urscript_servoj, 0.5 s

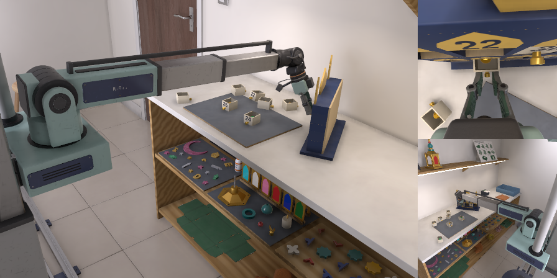R joints 1 86 230 231 -22 -73 63, 1015 -106 86, 21 -36 -91, -87 -49 0, 20. Torso joints 692. Base. Camera -218 -1088 801, 52 70 -49, 81 -59 1
servoj([0.0257, 1.4949, 0.230, 0.231, -0.3829, -1.2827, 1.1000])
rq_move(203)
set_torso([0.692])
set_base([0.000, 0.000, 0.0000])

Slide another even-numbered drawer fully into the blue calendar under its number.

servoj([0.0469, 1.4961, 0.235, 0.237, -0.3783, -1.2758, 1.0791])
rq_move(205)
